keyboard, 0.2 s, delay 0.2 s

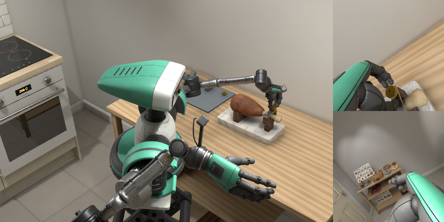R 198 791 856, 90 38 22, 26 -8 -96, 96, tips 15 -12 123, 21 106 124, 4 106 125, -13 107 122, -28 104 102. L 436 1170 1726, 1 100 0, -67 0 -74, 31, tips 15 -23 125, 23 -69 125, 6 -70 125, -10 -40 63, -22 -40 59. Base. Camera 1325, -3 56 83, 100 6 0

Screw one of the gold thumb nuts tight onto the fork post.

L> x1 thumb 0 -2 0 middle 0 2 0 ring 0 0 1
